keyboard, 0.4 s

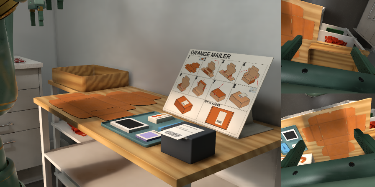R -352 -67 1330, 0 100 0, -59 0 80, 110. L -531 2 1652, 0 100 0, -59 0 81, 110. Base. Camera 375, 0 22 98, 100 0 0

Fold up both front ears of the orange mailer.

L> a25 f12 w11 k1 q5 l1
